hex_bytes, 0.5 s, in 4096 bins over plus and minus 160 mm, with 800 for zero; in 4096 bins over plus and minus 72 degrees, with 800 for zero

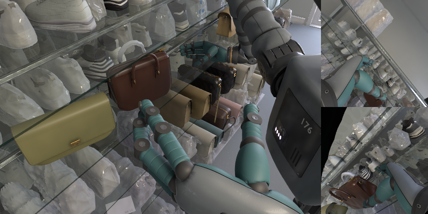R 91 484 820, -92 13 -37, -37 -3 93, 96, tips 15 -12 123, 21 105 124, 4 105 125, -13 106 121, -28 103 103. L 37 191 203, -7 -6 100, 99 10 7, 96, tips 15 12 123, 21 -106 124, 4 -106 125, -13 -107 122, -28 -104 102. Camera 866, -2 66 75, 100 3 0

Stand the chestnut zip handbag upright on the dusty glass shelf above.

7E970E70074365F8500008008008008008008008008008008008008008008008008008027FD800800800000800800800800800800800800800800800800800800800
